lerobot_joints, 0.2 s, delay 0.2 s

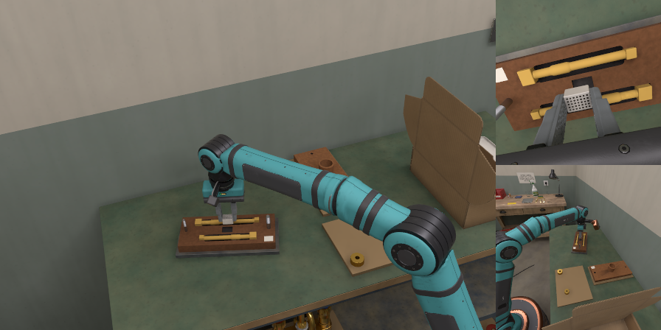R joints -19 21 73 0 86 54, 827 261 98, 0 0 -100, 57 82 0, 29. Base. Camera -183 754 1138, 69 -39 -61, -55 -83 -8
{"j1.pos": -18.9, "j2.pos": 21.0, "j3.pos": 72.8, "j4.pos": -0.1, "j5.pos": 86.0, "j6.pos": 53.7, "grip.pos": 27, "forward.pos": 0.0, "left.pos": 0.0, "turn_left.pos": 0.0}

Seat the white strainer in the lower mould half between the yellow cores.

{"j1.pos": -19.0, "j2.pos": 21.9, "j3.pos": 73.8, "j4.pos": 0.0, "j5.pos": 84.2, "j6.pos": 53.7, "grip.pos": 22, "forward.pos": -0.1, "left.pos": 0.0, "turn_left.pos": 0.0}
